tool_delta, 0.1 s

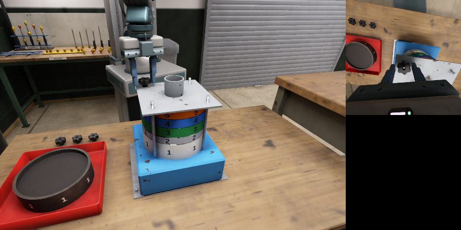R -86 186 537, 0 100 0, 88 1 47, 45. Base. Camera 461, 0 50 87, 100 -1 0

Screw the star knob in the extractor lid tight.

R501499500500500464500
